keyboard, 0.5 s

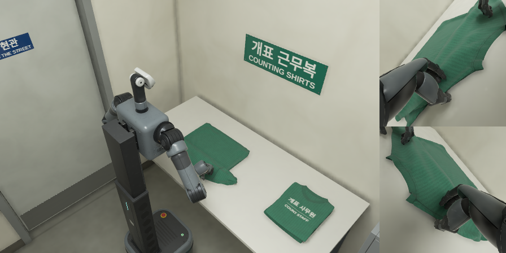R 44 1640 1384, -1 100 -1, 41 1 91, 40, tips 17 19 124, 26 75 125, 6 75 125, -15 75 121. L -151 1638 1630, 0 100 0, -96 0 -27, 39, tips 17 -19 124, 26 -75 125, 6 -75 125, -15 -75 121. Base. Camera 1668, -2 65 76, 100 4 0

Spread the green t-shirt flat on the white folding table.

R> f2 w1 x1 L> f3 s1
